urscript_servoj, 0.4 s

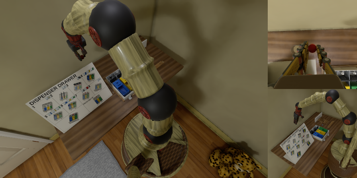R joints -1 13 26 82 0 38 0, 730 18 235, 34 1 -94, 2 -100 0, 24. Torso joints 206. Base. Camera 29 148 860, 36 -32 -87, -66 -75 0
servoj([-0.0240, 0.2351, 0.4534, 1.4331, 0.0027, 0.6712, 0.0071])
rq_move(209)
set_torso([0.206])
set_base([0.000, 0.000, 0.0000])

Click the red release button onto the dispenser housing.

servoj([0.1506, 0.0850, 0.5342, 1.6128, 0.1293, 0.5302, -0.2591])
rq_move(255)
